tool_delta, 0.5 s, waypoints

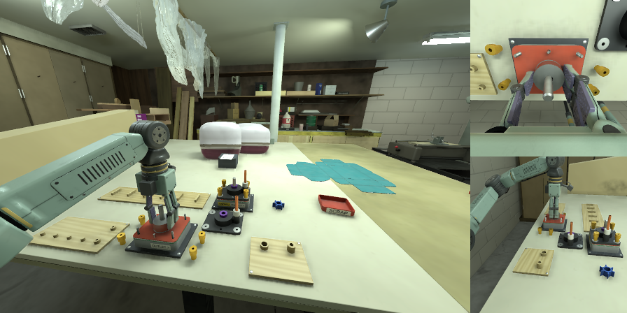R -213 302 390, 0 100 0, 99 0 -14, 51. Base. Camera 370, 0 28 96, 100 0 0

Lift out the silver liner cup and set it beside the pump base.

R500500481500500500492 B500500500
